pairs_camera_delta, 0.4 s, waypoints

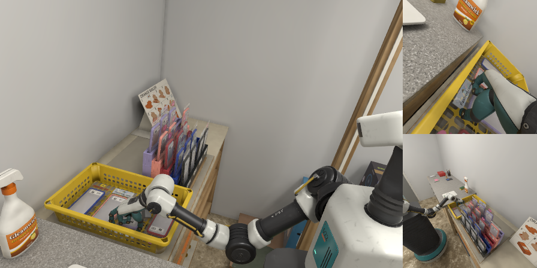R -261 334 960, -15 88 46, -98 -19 4, 50, tips 15 9 124, 21 42 63, 4 106 125, -10 38 59, -21 38 54. Base. Camera 1650, 13 -88 -45

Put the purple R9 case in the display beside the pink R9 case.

position x=-2 y=+10 z=+6 rotation rx=-0.3 ry=-0.3 rz=-0.6 grip=-1 index index_x=+0 index_y=+0 index_z=+0 middle middle_x=+0 middle_y=+0 middle_z=+0 ring ring_x=+0 ring_y=+0 ring_z=+0 little little_x=+1 little_y=+0 little_z=+0
